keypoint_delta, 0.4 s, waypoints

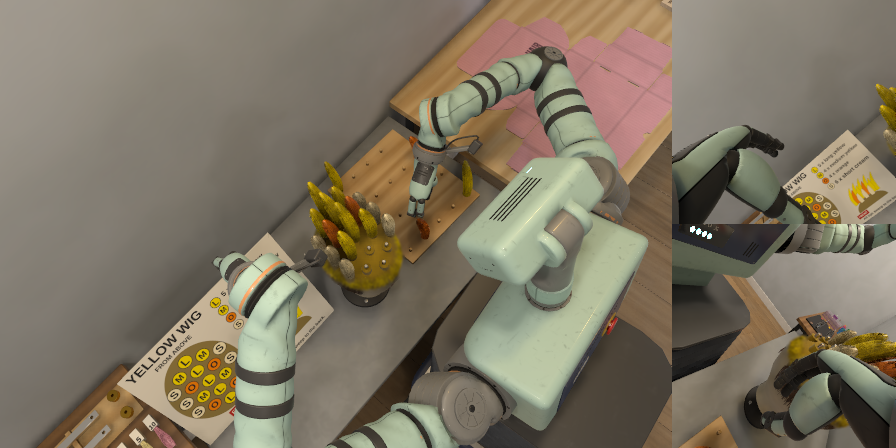R 59 1037 504, 2 100 -2, -49 -1 -87, 27, tips 13 20 104, 20 59 105, 6 60 105. L -217 762 251, 0 100 0, 79 0 -61, 81, tips 13 10 103, 18 -89 104, 3 -90 105. Base. Camera 1302, -11 91 41, 99 12 0

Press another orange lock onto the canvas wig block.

R499618537490499505508500507t500500500i500500500m500499499 L500500500500500500500500500
